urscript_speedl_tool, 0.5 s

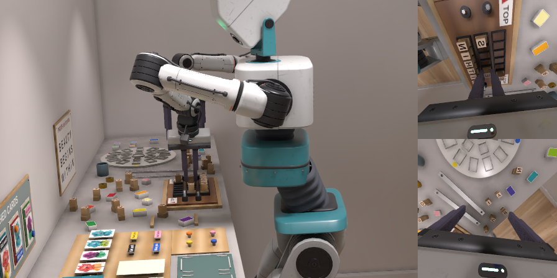R -101 479 2201, 0 100 0, 81 0 59, 128. L -79 553 1911, -1 94 34, -100 0 -4, 17. Base. Camera 1422, -1 22 98, 100 4 0

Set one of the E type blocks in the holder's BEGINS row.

speedl(in_tool([0.000, 0.000, 0.000, 0.00, 0.00, 0.00]), a=5) # right
rq_move(160) # right
speedl(in_tool([0.000, 0.000, 0.000, 0.00, 0.00, 0.00]), a=5) # left
rq_move(192) # left
set_base([0.000, 0.000, 0.000])
